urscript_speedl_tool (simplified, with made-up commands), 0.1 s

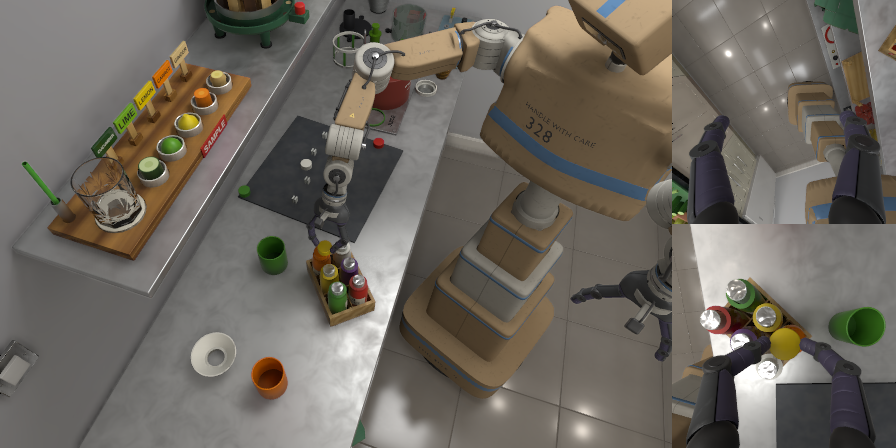R -40 1069 660, -16 94 -30, -89 0 47, 31, tips 0 -23 145, 0 25 146. L 470 772 315, 0 100 0, -72 0 69, 126, tips 0 75 146, 0 -74 147. Base. Camera 1260, -1 83 56, 100 1 0

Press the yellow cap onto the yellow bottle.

right: speedl(in_tool([0.066, -0.056, 0.025, 0.03, -0.02, -0.26]), a=5)
right: rq_move(222)
right: set_thumb([0.000, 0.000, 0.000])
right: set_index([0.000, 0.000, 0.000])
left: speedl(in_tool([0.000, 0.000, 0.000, 0.00, 0.00, 0.00]), a=5)
left: rq_move(0)
left: set_thumb([0.000, 0.000, 0.000])
left: set_index([0.000, 0.000, 0.000])
set_base([0.000, 0.000, 0.00])
